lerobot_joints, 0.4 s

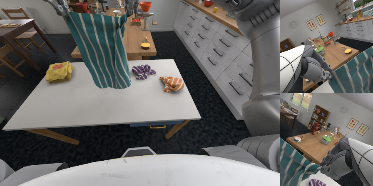R joints 96 50 -52 121 64 -90 84, 604 -5 1318, 23 21 -95, 95 15 27, 0, tips 17 42 134, 25 54 135, 7 54 136, -11 51 132. L joints 71 74 -25 124 78 -83 57, 606 239 1318, 23 -22 -95, -95 19 -27, 0, tips 17 -44 136, 26 -56 136, 6 -54 136, -12 -51 131. Torso joints 722. Base. Camera 130 -5 1412, 60 -5 -80, -9 -100 0
{"right_j1.pos": 95.9, "right_j2.pos": 49.6, "right_j3.pos": -51.9, "right_j4.pos": 121.3, "right_j5.pos": 64.2, "right_j6.pos": -89.6, "right_j7.pos": 83.8, "right_grip.pos": 0, "right_thumb_x.pos": 17.1, "right_thumb_y.pos": 41.8, "right_thumb_z.pos": 134.2, "right_index_x.pos": 25.1, "right_index_y.pos": 53.8, "right_index_z.pos": 135.4, "right_middle_x.pos": 6.8, "right_middle_y.pos": 54.3, "right_middle_z.pos": 135.8, "right_ring_x.pos": -11.2, "right_ring_y.pos": 51.5, "right_ring_z.pos": 131.5, "left_j1.pos": 70.6, "left_j2.pos": 73.7, "left_j3.pos": -25.1, "left_j4.pos": 123.7, "left_j5.pos": 77.6, "left_j6.pos": -82.5, "left_j7.pos": 56.5, "left_grip.pos": 0, "left_thumb_x.pos": 17.3, "left_thumb_y.pos": -43.9, "left_thumb_z.pos": 135.6, "left_index_x.pos": 25.7, "left_index_y.pos": -56.0, "left_index_z.pos": 136.0, "left_middle_x.pos": 6.3, "left_middle_y.pos": -53.5, "left_middle_z.pos": 135.9, "left_ring_x.pos": -11.6, "left_ring_y.pos": -51.3, "left_ring_z.pos": 131.5, "t1.pos": 721.8, "forward.pos": 0.0, "left.pos": 0.0, "turn_left.pos": 0.0}

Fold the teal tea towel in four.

{"right_j1.pos": 95.8, "right_j2.pos": 49.7, "right_j3.pos": -51.9, "right_j4.pos": 121.4, "right_j5.pos": 64.3, "right_j6.pos": -89.6, "right_j7.pos": 83.8, "right_grip.pos": 0, "right_thumb_x.pos": 18.3, "right_thumb_y.pos": 58.5, "right_thumb_z.pos": 127.7, "right_index_x.pos": 22.5, "right_index_y.pos": 43.9, "right_index_z.pos": 131.3, "right_middle_x.pos": 6.5, "right_middle_y.pos": 49.2, "right_middle_z.pos": 132.9, "right_ring_x.pos": -11.2, "right_ring_y.pos": 51.4, "right_ring_z.pos": 130.8, "left_j1.pos": 70.7, "left_j2.pos": 73.6, "left_j3.pos": -25.1, "left_j4.pos": 123.8, "left_j5.pos": 77.6, "left_j6.pos": -82.6, "left_j7.pos": 56.7, "left_grip.pos": 0, "left_thumb_x.pos": 20.0, "left_thumb_y.pos": -65.5, "left_thumb_z.pos": 126.9, "left_index_x.pos": 21.9, "left_index_y.pos": -42.0, "left_index_z.pos": 130.0, "left_middle_x.pos": 5.8, "left_middle_y.pos": -46.2, "left_middle_z.pos": 132.2, "left_ring_x.pos": -11.6, "left_ring_y.pos": -51.9, "left_ring_z.pos": 131.4, "t1.pos": 721.8, "forward.pos": 0.0, "left.pos": -0.2, "turn_left.pos": 0.0}
